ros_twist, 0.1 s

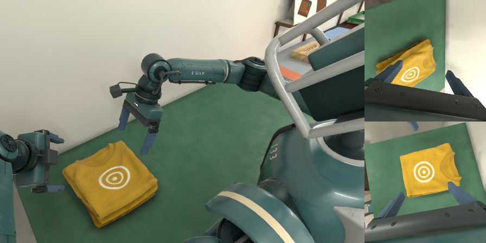R 461 189 181, 7 42 -90, 100 0 7, 110. L 513 381 169, 41 -43 -80, 69 -42 58, 110. Base. Camera -24 410 638, 61 -50 -62, -65 -76 -1

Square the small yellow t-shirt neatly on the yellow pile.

right_twist: {linear: {x: 0.000, y: 0.000, z: 0.000}, angular: {x: 0.00, y: 0.00, z: 0.00}}
right_gripper: {position: 0.110}
left_twist: {linear: {x: 0.018, y: 0.021, z: -0.010}, angular: {x: -0.29, y: -0.30, z: -0.40}}
left_gripper: {position: 0.110}
cmd_vel: {linear: {x: 0.000, y: 0.000}, angular: {z: 0.00}}
